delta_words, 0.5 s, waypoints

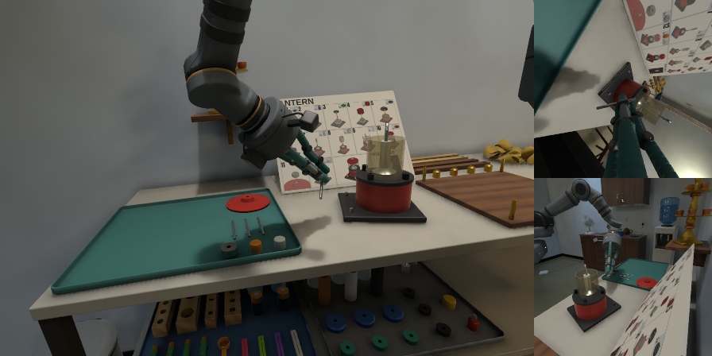R 105 174 552, 63 67 39, -19 -36 92, 11. Base. Camera 286, -2 30 95, 100 7 0

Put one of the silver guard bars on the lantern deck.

R right 57 up 40 near 4 tipaway 29 cw 10 tipright 14 close 4 B500500500
